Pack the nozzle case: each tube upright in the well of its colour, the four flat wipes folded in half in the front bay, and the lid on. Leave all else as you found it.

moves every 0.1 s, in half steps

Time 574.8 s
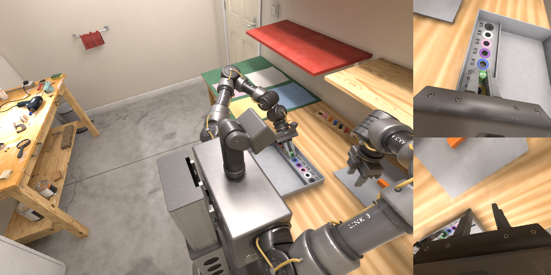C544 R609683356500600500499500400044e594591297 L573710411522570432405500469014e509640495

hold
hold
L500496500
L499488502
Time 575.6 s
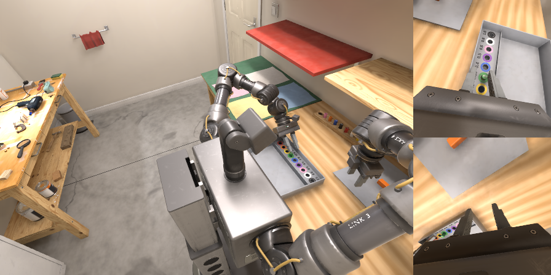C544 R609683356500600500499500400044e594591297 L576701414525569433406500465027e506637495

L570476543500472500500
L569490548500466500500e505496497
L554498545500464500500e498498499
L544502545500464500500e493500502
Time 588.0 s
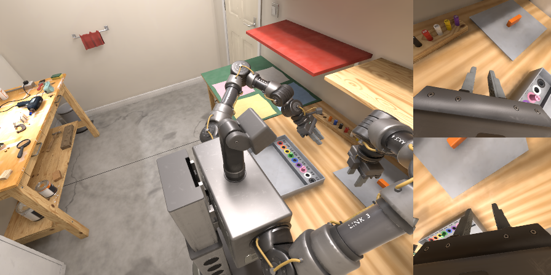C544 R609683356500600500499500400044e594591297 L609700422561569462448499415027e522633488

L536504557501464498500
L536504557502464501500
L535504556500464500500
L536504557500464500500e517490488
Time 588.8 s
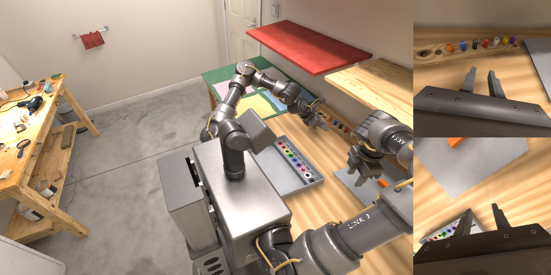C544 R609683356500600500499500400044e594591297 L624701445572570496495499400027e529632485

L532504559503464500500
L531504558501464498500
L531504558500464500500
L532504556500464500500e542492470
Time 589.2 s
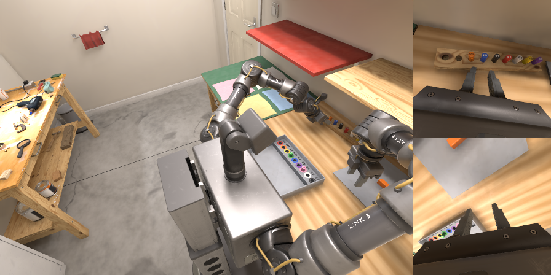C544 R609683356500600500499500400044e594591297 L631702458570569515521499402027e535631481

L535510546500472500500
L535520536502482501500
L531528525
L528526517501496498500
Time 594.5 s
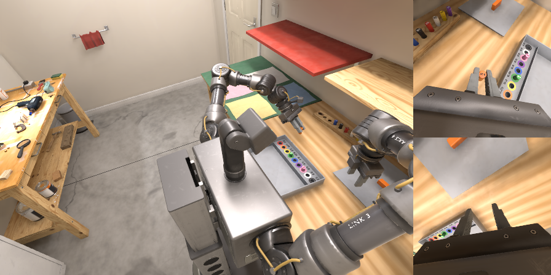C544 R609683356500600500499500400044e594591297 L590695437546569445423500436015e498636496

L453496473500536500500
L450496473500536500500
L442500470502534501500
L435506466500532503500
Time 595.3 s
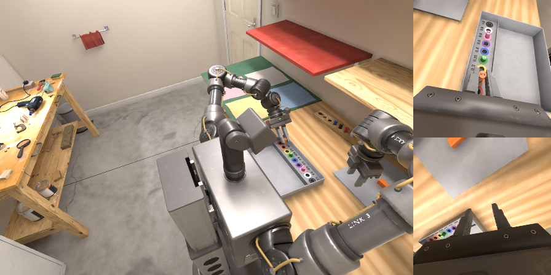C544 R609683356500600500499500400044e594591297 L568701426523570432405500469015e494638497

L496534499e506526502
L500520500e503520502
L500508500e502510501
hold
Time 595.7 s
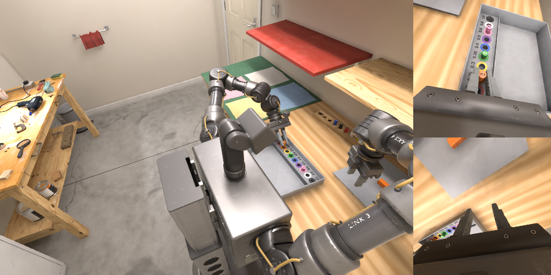C544 R609683356500600500499500400044e594591297 L568705426522569432405500469015e494642498

hold
hold
L500500500
L500502500
L500504500
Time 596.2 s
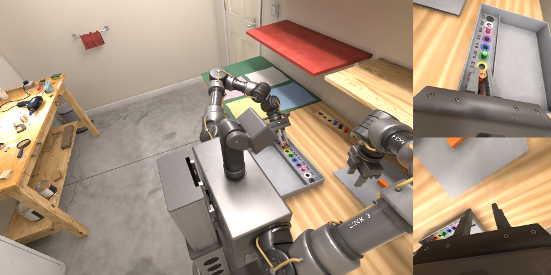C544 R609683356500600500499500400044e594591297 L568705426522570432405500469015e494642498

L500506500
L498508499
L498510499
L500510500
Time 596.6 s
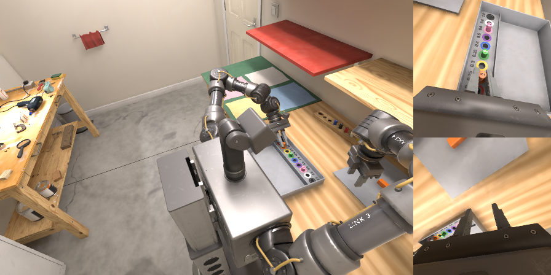C544 R609683356500600500499500400044e594591297 L568707426522570432405500469015e495643498

L500508500
L501508498
L501508498
L500508500
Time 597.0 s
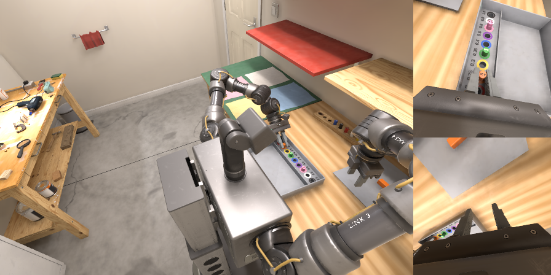C544 R609683356500600500499500400044e594591297 L568709426522570432405500469014e495643498

hold
L500502500
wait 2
L500500500500500500513
hold
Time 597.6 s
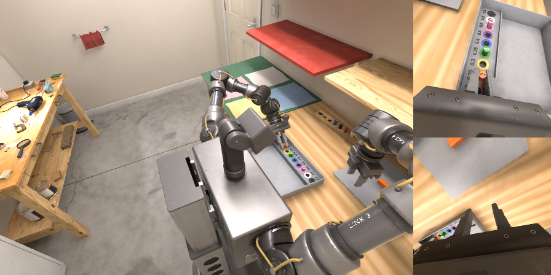C544 R609683356500600500499500400044e594591297 L568710426522570432405500469014e495644498

hold
hold
L500498500
L499488502
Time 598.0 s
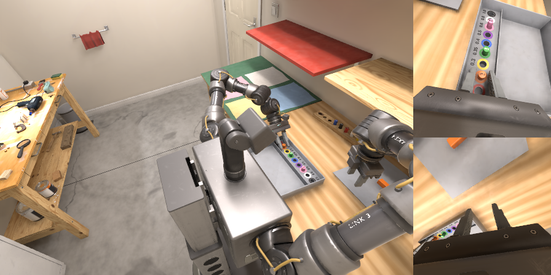C544 R609683356500600500499500400044e594591297 L568710426522570432405500469027e495644498

L500476503
L507460511500498500500
L519450518500492500500
L546458529500482500500
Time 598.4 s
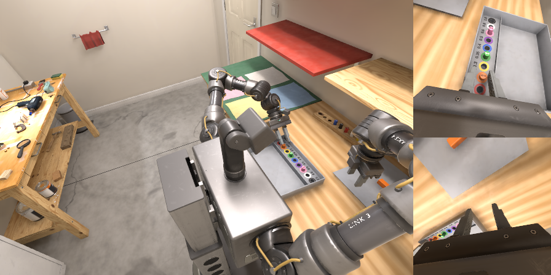C544 R609683356500600500499500400044e594591297 L569703427523569432405500468027e493641498

L570474538500474500500
L572490534499468502500e522490495
L566496527500466500500
L555500521500464500500
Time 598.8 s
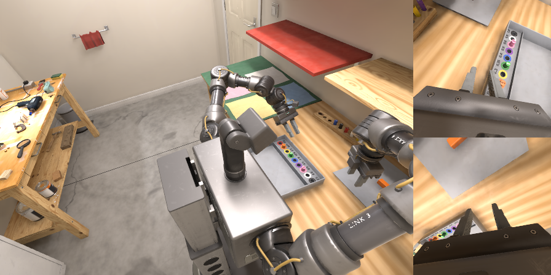C544 R609683356500600500499500400044e594591297 L582699434536569438414499450027e497639497

L551502520500464500500
L552504518501464498500
L552504518501464498500
L549504519500464500500
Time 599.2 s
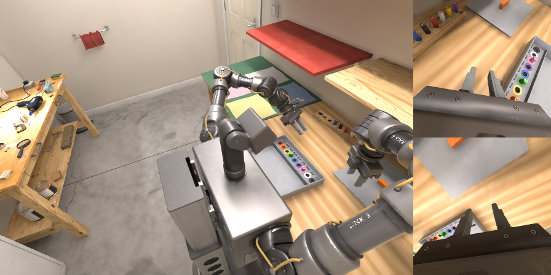C544 R609683356500600500499500400044e594591297 L595699439552570451432500427027e501640497

L551504520500464500500
L551504520500464500500e529488492
L549504519500464500500
L548502520501462498500
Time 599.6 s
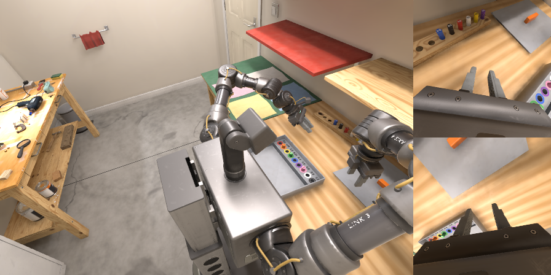C544 R609683356500600500499500400044e594591297 L606700443563570466453499412027e508638495

L548502520501462498500
L548504520500464500500
L548504520500464500500
L548504520500464500500
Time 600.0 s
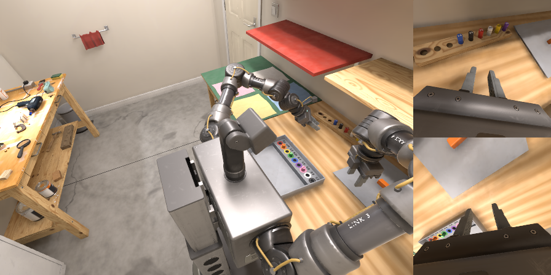C544 R609683356500600500499500400044e594591297 L616701448570570484479499402027e517637492

L548502520501464498500
L547504522501464498500e559482468
L547504522500464500500
L545504520500464500500
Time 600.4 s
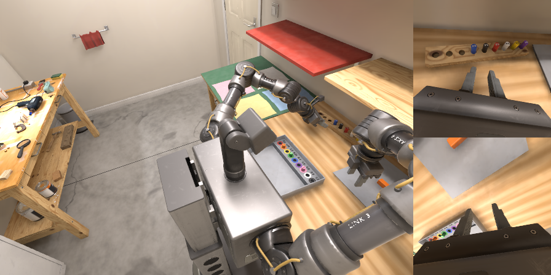C544 R609683356500600500499500400044e594591297 L626702452572569503505499400027e529633485

L545504520502464501500
L544504522502464501500
L545504520500466500500
L542512518500472500500
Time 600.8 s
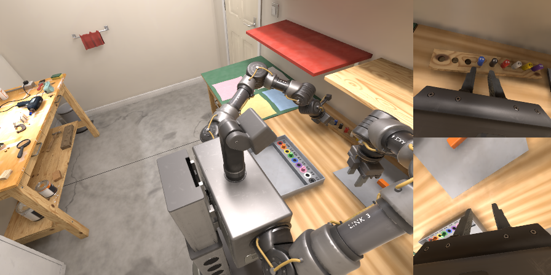C544 R609683356500600500499500400044e594591297 L636703457568570522531499405027e542632476

L539520518500482500500
L535526517500490500500
L530526516
L521520509
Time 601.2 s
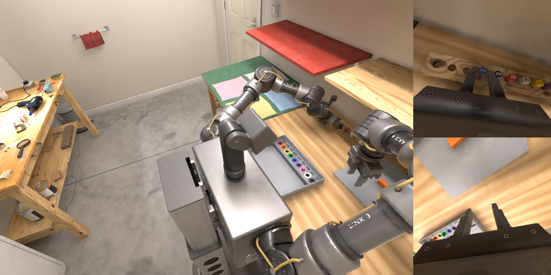C544 R609683356500600500499500400044e594591297 L643707460566570528539499408027e549636472

L512512504
L504506501
hold
hold
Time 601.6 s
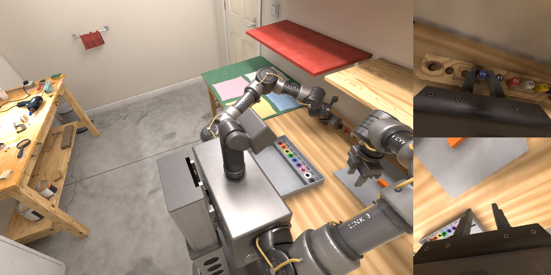C544 R609683356500600500499500400044e594591297 L645710461566570528539499408027e550638471

L500498500501500498495
hold
L500500500500500500495
L500500500
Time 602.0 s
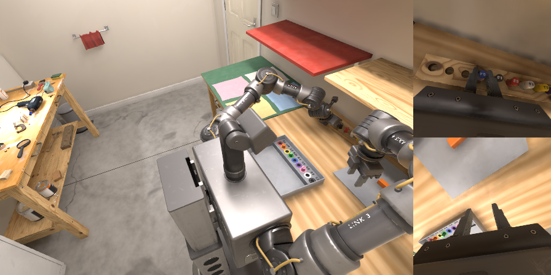C544 R609683356500600500499500400044e594591297 L645710461566569528539500408019e550638471

L500500500500500500495
hold
L500500500500500500495
hold
L500498500500500500495
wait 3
L500492500
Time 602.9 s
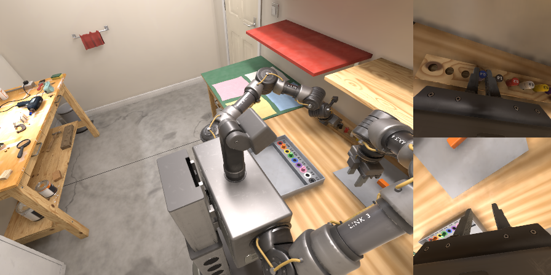C544 R609683356500600500499500400044e594591297 L646710461566569528539500408015e550638471

L500484500e498482496
L498474499e499478494
L497470498
L491476493500504500500
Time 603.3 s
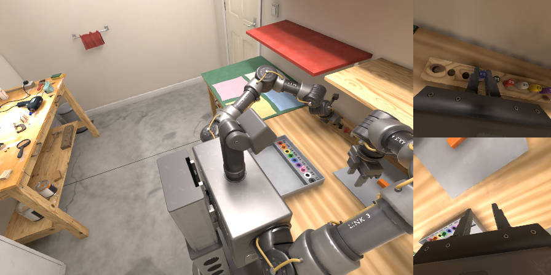C544 R609683356500600500499500400044e594591297 L645705461566569528539500408015e549634471

L480484487500510500500
L460484476500518500500
L443478462500526500500
L438478456500532500500
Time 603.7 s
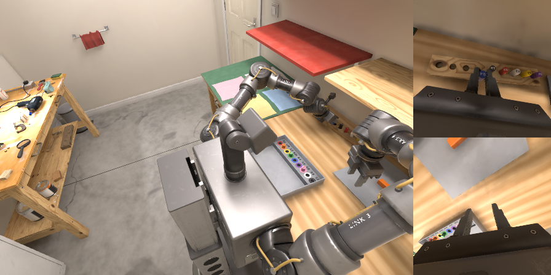C544 R609683356500600500499500400044e594591297 L638701456569569520528500404015e542631476

L442482454500536500500
L451490456499536502500
L458494456499536502500e455500528
L462496457500536500500e460502524
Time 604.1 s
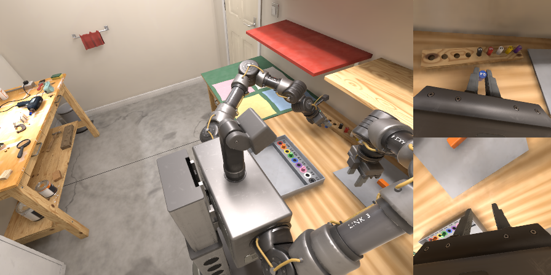C544 R609683356500600500499500400044e594591297 L628698448572569504505500400015e531631483

L460496458500536500500
L460496458500536500500
L460496460500536500500
L460496460500536500500
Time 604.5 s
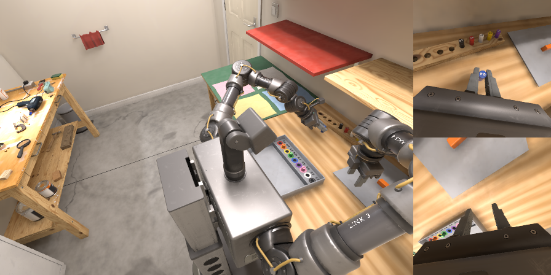C544 R609683356500600500499500400044e594591297 L618697438570569483476500403015e523633488

L458496456499536502500
L460496458499536502500
L458496459500536500500
L457496458500536500500e477498510
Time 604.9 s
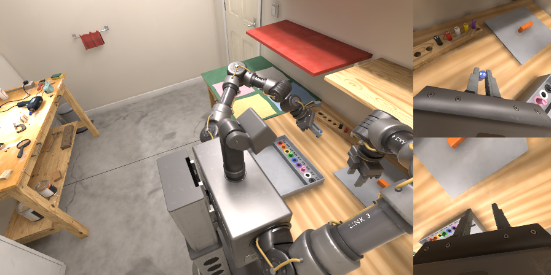C544 R609683356500600500499500400044e594591297 L609696429563570465451500413015e518634491

L457496461500536500500
L457496461500536500500
L457496461499536502500
L456496460499536502500
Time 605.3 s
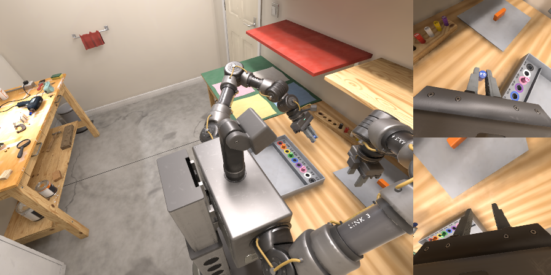C544 R609683356500600500499500400044e594591297 L600696420551570450430500429015e515635492

L456496460500536500500
L456496460500536500500
L453496460500536500500
L446500462500534500500e500492497
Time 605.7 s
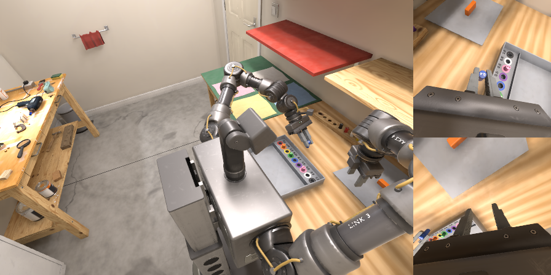C544 R609683356500600500499500400044e594591297 L590695412536570438414500450015e515635492

L437506460500532500500
L435514463499526502500
L443524472499518502500
L464536484500512500500
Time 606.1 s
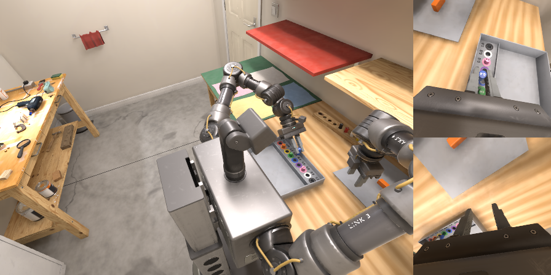C544 R609683356500600500499500400044e594591297 L577698404524569432406500467015e514636493

L485540493
L497534498
L500522500
hold
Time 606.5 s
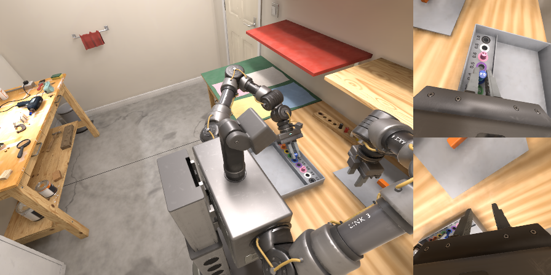C544 R609683356500600500499500400044e594591297 L575705403522569432405500469015e515639493

hold
hold
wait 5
L501502498
hold
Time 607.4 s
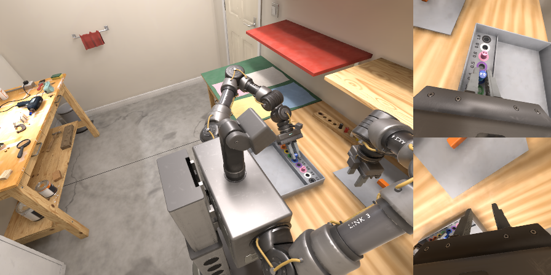C544 R609683356500600500499500400044e594591297 L575705403522570432405500469015e515640493

L501504498
L500508500
L500510500
L500508500
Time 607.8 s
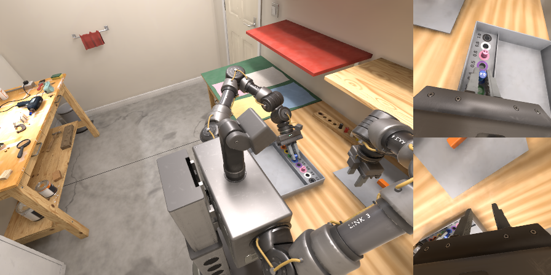C544 R609683356500600500499500400044e594591297 L575707403522570432405500469015e516641493

L500508500
L500508500e504498498
L498510499
L500508500
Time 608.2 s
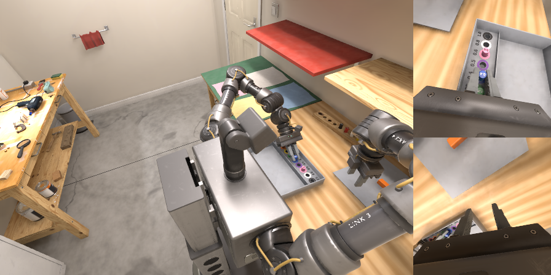C544 R609683356500600500499500400044e594591297 L575709403522570432405500469015e516641493

L500508500
L500504500
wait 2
L498500499500500500512
hold
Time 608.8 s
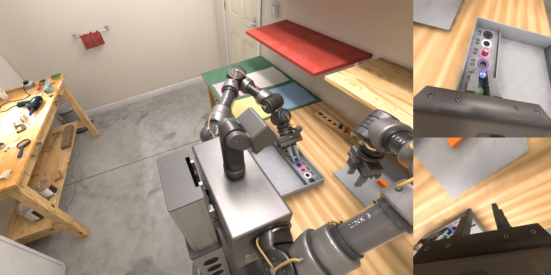C544 R609683356500600500499500400044e594591297 L575710403522570432405500469015e517641493

hold
hold
hold
hold
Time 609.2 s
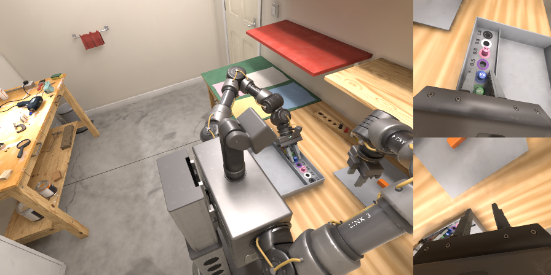C544 R609683356500600500499500400044e594591297 L575710403522569432405500469027e517641493

L500494500
L500484503
L502470507500498500500
L510456513500496500500
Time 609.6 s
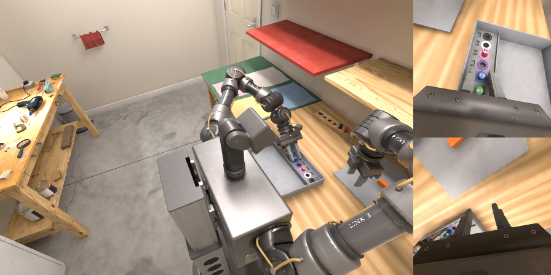C544 R609683356500600500499500400044e594591297 L575707404523570432405500469027e515640493

L530452524500490500500
L557464535500480500500
L572478542500470500500e502484494
L569490539500466500500
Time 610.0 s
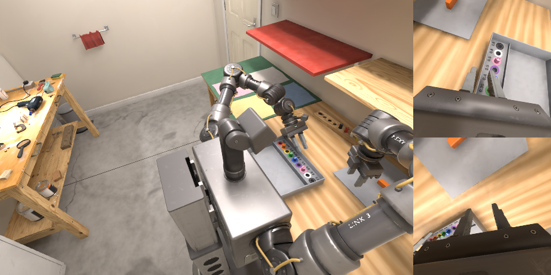C544 R609683356500600500499500400044e594591297 L586699411532569435410500456027e514636493

L558498533500466500500
L550502530500464500500
L549504531500462500500
L548506530500464500500
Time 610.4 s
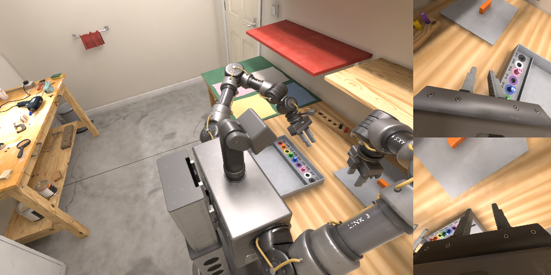C544 R609683356500600500499500400044e594591297 L597699418547570446425499434027e515636492

L548504530500464500500
L548504530501464498500
L546502532501464498500
L545504530500464500500e526490487
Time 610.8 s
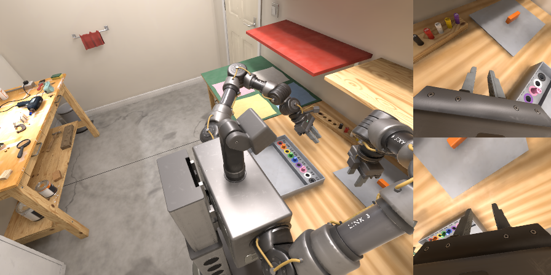C544 R609683356500600500499500400044e594591297 L606700423558570458442500419027e519636491

L545504530500464500500e527484486
L546504532501464498500
L545504533500464500500
L545502533500464500500
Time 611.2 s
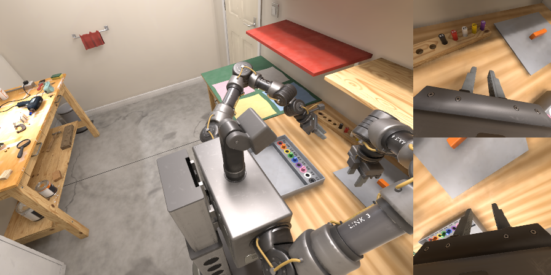C544 R609683356500600500499500400044e594591297 L617701431568569477469499405027e525634487

L544504532500464500500
L544504532500464500500
L542504531500464500500
L542504531503464500500
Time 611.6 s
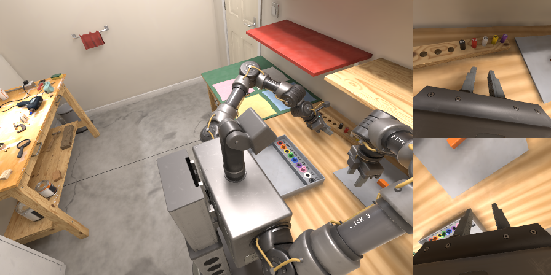C544 R609683356500600500499500400044e594591297 L627702438572570495495499400027e534633482

L542504531503464500500
L541502532500464500500e548486459
L542504534500464500500
L542502534500464500500
